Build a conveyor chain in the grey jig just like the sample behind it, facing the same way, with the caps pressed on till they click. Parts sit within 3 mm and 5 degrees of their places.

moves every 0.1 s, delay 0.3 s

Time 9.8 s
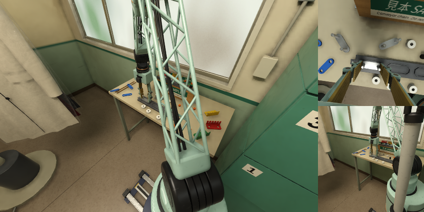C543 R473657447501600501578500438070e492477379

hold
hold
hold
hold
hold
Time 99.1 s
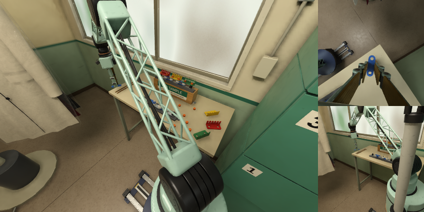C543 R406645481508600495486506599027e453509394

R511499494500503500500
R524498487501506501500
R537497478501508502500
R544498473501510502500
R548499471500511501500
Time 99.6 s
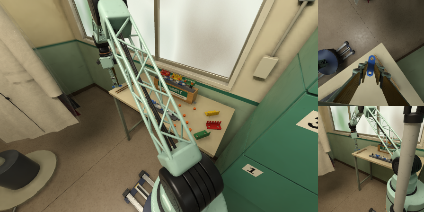C543 R409645479510599493488508599027e454508394

R550498471499511500500
R550499471499511500500
R549499471499511500500
R548499471499511500500
R549499471499511499500
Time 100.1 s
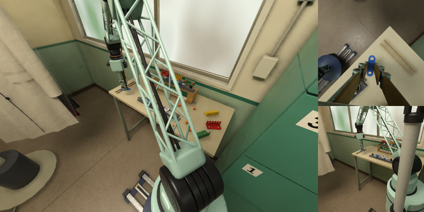C543 R431645466505600496506504600027e469490385

R550499471500511499500
R549499471500511499500
R549499471500511499500
R549500471500511499500
R549500471500511499500
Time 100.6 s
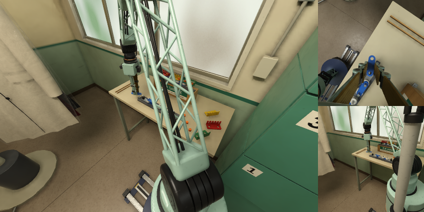C543 R456645451502600496526503597027e484477375

R549499471500511499500
R549499472500511499500
R549500472500511499500
R548501472500511499500
R546502473500511498500
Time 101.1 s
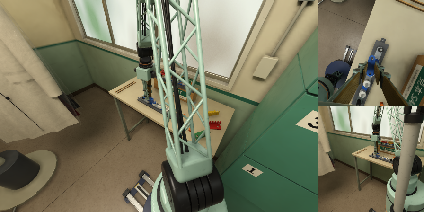C543 R481645435500600499544501590027e499467366

R536504478499509498500
R524505486499506498500
R512504494
hold
hold
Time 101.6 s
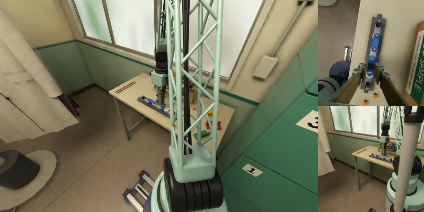C543 R505646421498600501561500579027e512461358

hold
R500503501
R500506501
R500508501
R499508500
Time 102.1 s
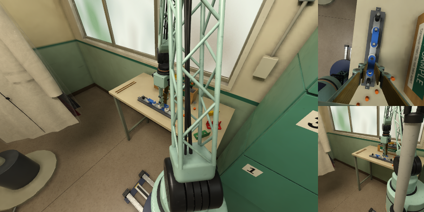C543 R508647419500600500562500578027e513461358

R500509500
R500511500
R500509500
R500506500
R500502500
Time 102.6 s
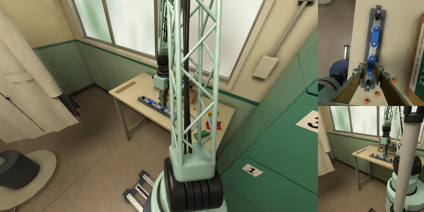C543 R508651419500600500562500578027e513463362

R500501500
hold
hold
R500501500500500500514
R500501500500501500511
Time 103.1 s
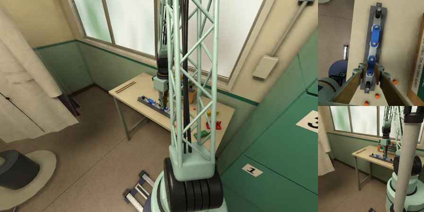C543 R508653419501600500563500578027e512465364

hold
hold
hold
hold
hold
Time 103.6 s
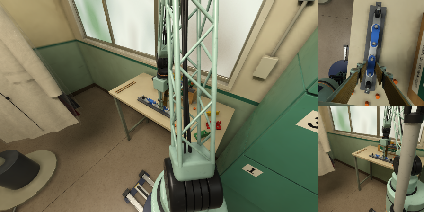C543 R508654419501600500563500577038e512465364

hold
R500488500500499500500
R503476498500498500521
R519472491500495500500
R536479484500493500500
R547488479500491501500
R550494477500490500500
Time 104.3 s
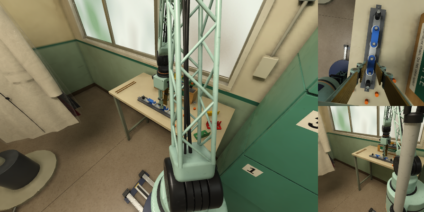C543 R508649419501600500562500578039e513462360

R551500477499490499500
R551500476498490498500
R551500476499490498500
R552501476499490498500
R551500476499491497500
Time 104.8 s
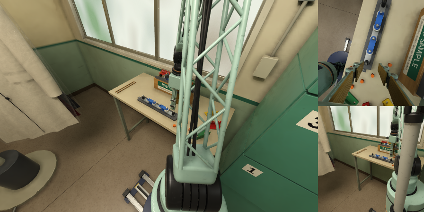C543 R530643409498600501549500587059e526456348

R552500477499491497500
R551500476499490497500
R552501476498490497500
R551502476498490497500
R551503476498491497500
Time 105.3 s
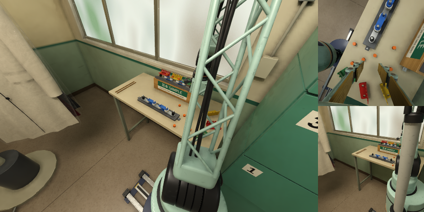C543 R557642396498600501532499595059e540454341

R550506476499491497500
R546510479499491497500
R534514484498493497500
R521515491498495497500
R509511496
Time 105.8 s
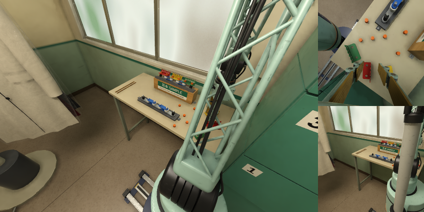C543 R583643384498600502515499599059e555455335

hold
hold
R500500500
R500502500
R499509500
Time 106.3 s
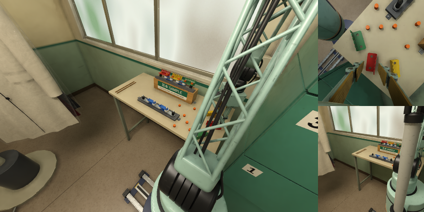C543 R593649379499600500507500600059e563458338

R499518500
R499526500
R499528500
R499523500
R500516499
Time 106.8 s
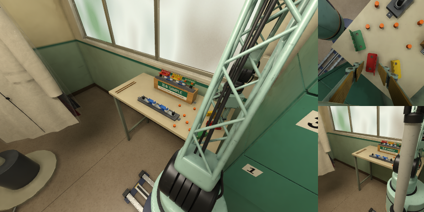C543 R593653379500600500507500600059e565460341

R500507499
hold
hold
R500500500500499500471
R500500500
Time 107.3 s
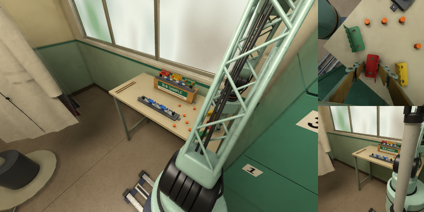C543 R592663379500600500507500600059e571466350

R500500500500500500500
hold
hold
hold
hold
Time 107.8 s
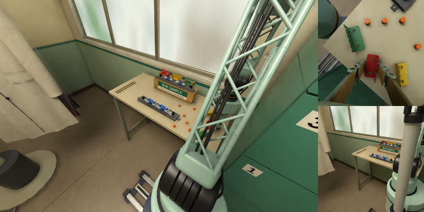C543 R593663379500600500506500600044e571466349

hold
R499487501500501500500
R497473502500503500500
R487462507500504500500
R477463513500505500500
R473472514499505500500
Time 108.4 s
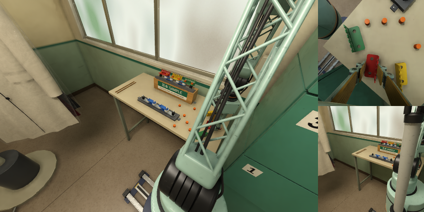C543 R592661379500600500507500600041e569465348

R477484512500504501500
R487496508
hold
hold
hold
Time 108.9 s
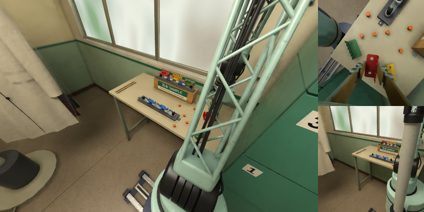C543 R583645385502600500515500599041e554456338

R489499506500501500500
R477498513500503500500
R464498520499505499500
R457499524500506500500
R452500527501506501500
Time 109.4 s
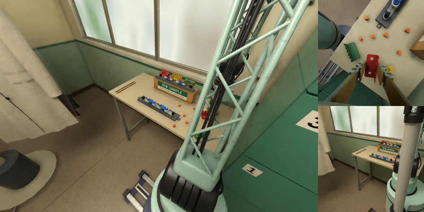C543 R580645386500600500516500599041e553456339

R451500526501506503500
R450500526501506503500
R451500526501506503500
R451500527501506503500
R451501527501506503500
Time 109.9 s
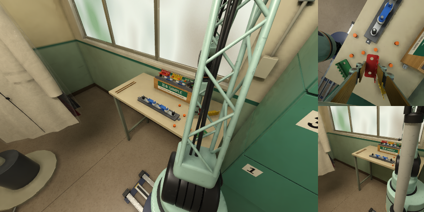C543 R559645399503600499527500596041e540456345

R451501527501506503500
R451500526501507503500
R451500527501507503500
R451500527501506503500
R451501527501506503500
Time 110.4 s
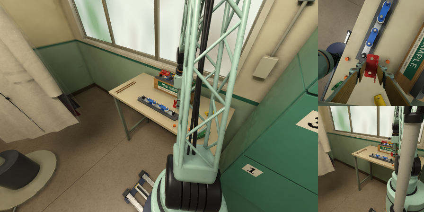C543 R534645413503600499537500593041e526459353

R451501527501506503500
R451501527502506502500
R452500527501507502500
R452500527501507502500
R452501527501506503500
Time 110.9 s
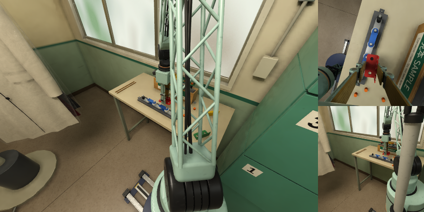C543 R509645427502600499548500588041e513463361

R452502526501506503500
R455503525501506502500
R465505520501505502500
R476506513502503502500
R488504507
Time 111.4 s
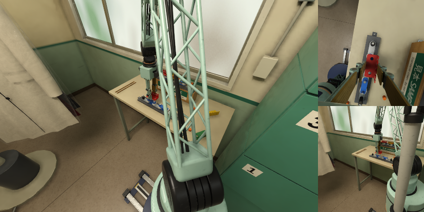C543 R484645441502600499558500581041e499469369

hold
hold
hold
R500503500499500500500
R500506500499500499500
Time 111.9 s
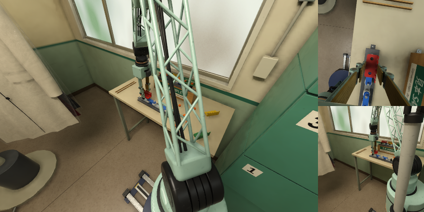C543 R473647447501600500562499578041e493473373

R500508500
R500508500
R500510500
R500511500
hold
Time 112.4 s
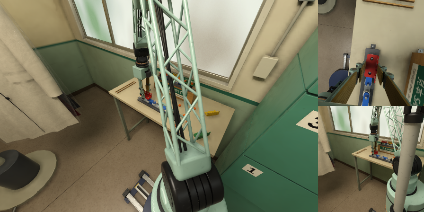C543 R473649447501600499562500578041e493474374

R500502500
hold
hold
R500501500500500500514
R500500500500500500511
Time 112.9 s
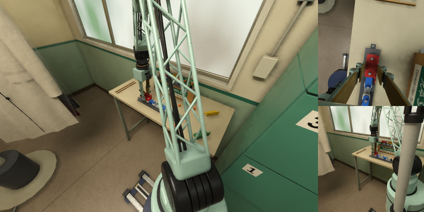C543 R473652447501600500562500578041e492476377

hold
hold
hold
hold
hold
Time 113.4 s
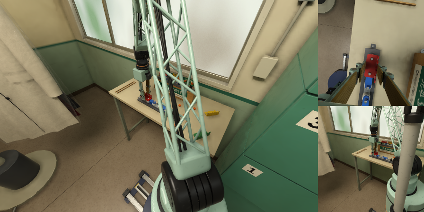C543 R473652447500600500562500578041e493475376

hold
R500488500
R502475500500501500500
R508465497500505500500
R516467496500511500506
R527477493499515500500
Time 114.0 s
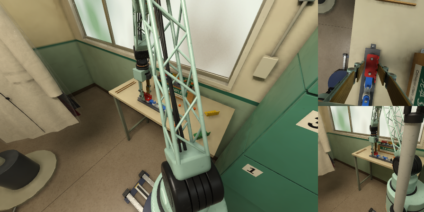C543 R473651447501600500562500578053e493475375

R535487490499518500500
R539496489499519500500
R540498488499520500500
R540500489499519499500
R540501489499519499500
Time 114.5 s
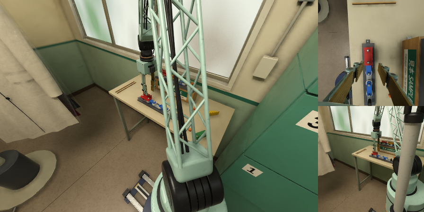C543 R483637444500600500577500564059e501467365

R540499489500519498500
R541500489500519498500
R540500489499519499500
R540500489499520499500
R540500490499520498500
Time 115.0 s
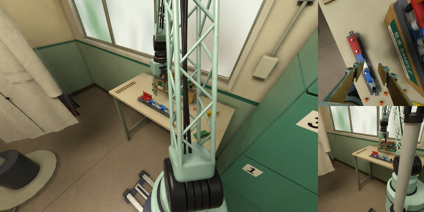C543 R504637438499600500594501533059e512463361

R539500489499519498500
R540501489499519498500
R540500489500519498500
R539500489500519498500
R540500488499519498500
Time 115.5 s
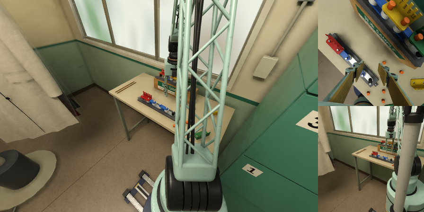C543 R525637432499600500600501498059e523461358

R540500489499519498500
R540500490500519499500
R540500490500519498500
R540500489499519498500
R540500489499519498500
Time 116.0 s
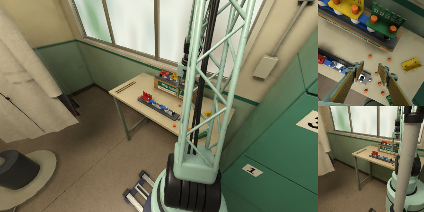C543 R545637426499600500593501464059e533460354

R540500489499519498500
R540500489499519498500
R540500489500519498500
R540501489500520498500
R540503489499520498500
